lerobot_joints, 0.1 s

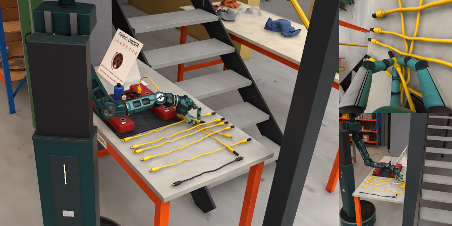R joints 61 18 77 -45 -20 -134, 322 -549 886, 16 -64 -76, -19 73 -65, 11, tips 0 -12 151, 12 7 151, -13 8 152. Torso joints 706. Base. Camera -1489 -389 1952, 87 -1 -50, 2 -100 6
{"j1.pos": 61.3, "j2.pos": 17.6, "j3.pos": 77.4, "j4.pos": -45.4, "j5.pos": -20.0, "j6.pos": -134.4, "grip.pos": 7, "thumb_x.pos": 0.0, "thumb_y.pos": -12.0, "thumb_z.pos": 150.8, "index_x.pos": 11.7, "index_y.pos": 6.8, "index_z.pos": 151.0, "middle_x.pos": -13.3, "middle_y.pos": 7.7, "middle_z.pos": 152.0, "t1.pos": 706.4, "forward.pos": 0.0, "left.pos": 0.0, "turn_left.pos": 0.0}

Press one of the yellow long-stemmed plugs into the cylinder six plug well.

{"j1.pos": 56.8, "j2.pos": 25.5, "j3.pos": 75.2, "j4.pos": -35.3, "j5.pos": -34.4, "j6.pos": -144.9, "grip.pos": 14, "thumb_x.pos": 0.0, "thumb_y.pos": 11.5, "thumb_z.pos": 136.0, "index_x.pos": -18.1, "index_y.pos": -10.6, "index_z.pos": 127.1, "middle_x.pos": 19.4, "middle_y.pos": -11.1, "middle_z.pos": 126.2, "t1.pos": 706.5, "forward.pos": 0.0, "left.pos": 0.0, "turn_left.pos": 0.0}
